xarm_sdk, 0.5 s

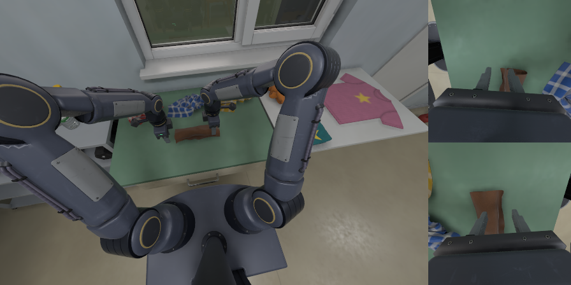R 456 -79 840, 1 0 -100, -100 0 -1, 53. L 437 145 846, 0 0 -100, 100 4 0, 36. Base. Head -10 60. Camera 38 -12 1432, 49 -9 -87, -18 -98 0
right.set_servo_cartesian([456.2, -79.4, 840.4, -179.7, 0.1, -90.2])
right.set_gripper_position(407)
left.set_servo_cartesian([436.9, 144.8, 846.2, 180.0, 0.0, 92.0])
left.set_gripper_position(278)
base.move(0.0, 0.0, 0.0)
head.move(-10.2, 60.2)

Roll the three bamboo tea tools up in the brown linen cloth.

right.set_servo_cartesian([445.0, -101.6, 841.4, -180.1, -0.1, -90.2])
right.set_gripper_position(361)
left.set_servo_cartesian([445.5, 128.3, 842.3, 180.2, -0.1, 90.2])
base.move(0.0, -0.1, 0.0)
